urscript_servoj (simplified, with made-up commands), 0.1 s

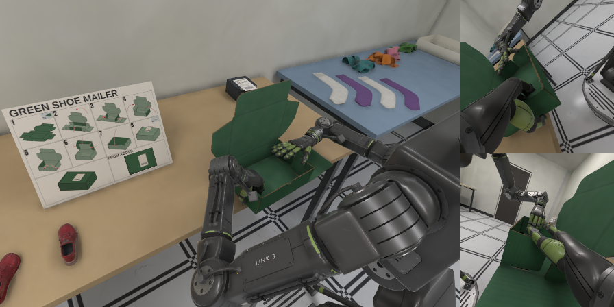R joints 27 26 -25 67 106 -87 -76, 420 -119 806, -27 55 -79, 12 83 54, 49, tips 69 88 86, 34 145 94, 6 157 98, -23 148 93, -49 123 82. L joints 23 39 -36 106 77 -73 -52, 382 124 812, 1 -7 -100, -4 100 -7, 34, tips 15 -24 124, 21 -72 126, 4 -72 125, -13 -72 122, -27 -73 109. Torso joints 432. Base. Camera -11 579 1516, 57 -49 -66, -57 -81 12
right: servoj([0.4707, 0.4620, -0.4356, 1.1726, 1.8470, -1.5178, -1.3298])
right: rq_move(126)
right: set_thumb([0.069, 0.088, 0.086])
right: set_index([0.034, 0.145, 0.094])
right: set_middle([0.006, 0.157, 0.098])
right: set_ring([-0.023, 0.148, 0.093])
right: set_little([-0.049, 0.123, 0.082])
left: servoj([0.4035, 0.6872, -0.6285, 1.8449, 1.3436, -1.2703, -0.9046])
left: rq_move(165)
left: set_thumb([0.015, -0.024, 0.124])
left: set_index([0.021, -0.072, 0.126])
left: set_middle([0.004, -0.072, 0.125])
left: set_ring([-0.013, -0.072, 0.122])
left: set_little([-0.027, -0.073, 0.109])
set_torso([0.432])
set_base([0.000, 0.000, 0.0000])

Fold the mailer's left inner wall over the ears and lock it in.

right: servoj([0.4714, 0.4539, -0.4436, 1.1437, 1.8425, -1.5239, -1.3317])
right: rq_move(116)
right: set_thumb([0.070, 0.084, 0.090])
right: set_index([0.035, 0.146, 0.093])
right: set_little([-0.050, 0.122, 0.083])
left: servoj([0.4039, 0.6875, -0.6295, 1.8395, 1.3437, -1.2735, -0.9067])
left: rq_move(255)
left: set_thumb([0.019, -0.064, 0.108])
left: set_index([0.020, -0.051, 0.119])
left: set_middle([0.004, -0.061, 0.121])
left: set_ring([-0.013, -0.067, 0.121])
left: set_little([-0.027, -0.069, 0.109])
set_base([0.000, 0.000, 0.0003])
